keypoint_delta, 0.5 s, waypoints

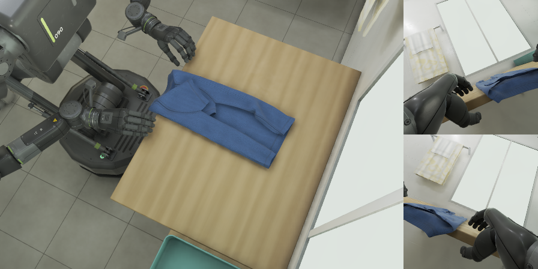R -204 1071 443, 82 57 -1, 54 -80 -27, 53, tips 15 13 125, 21 81 125, 4 81 126, -13 82 122, -28 84 109. L -100 1072 661, 52 57 -63, -55 80 26, 54, tips 15 -13 124, 21 -81 125, 4 -82 125, -12 -82 122, -28 -83 109. Base. Camera 1074, -3 94 35, 100 3 0

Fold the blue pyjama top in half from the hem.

R519513554517486490508468495t500498500i500502500m500501500r500502500l501502500 L472513457520486491510467496t500502500i500498500m500499501r500498500l500498500 B500500500
